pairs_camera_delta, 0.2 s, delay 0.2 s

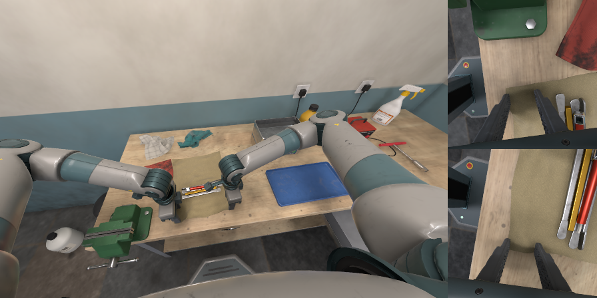R 26 234 668, 0 67 74, -23 -72 65, 48. L -197 274 633, 0 67 74, -22 -72 65, 48. Base. Head -8 48. Camera 1578, 0 -67 -75

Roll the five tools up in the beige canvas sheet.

R: position x=+0 y=+4 z=+4 rotation rx=+0.1 ry=+0.0 rz=+0.1 | L: position x=+1 y=+3 z=+4 rotation rx=+0.2 ry=+0.0 rz=+0.0 | base forward=+0 left=+0 turn_left=+0.0
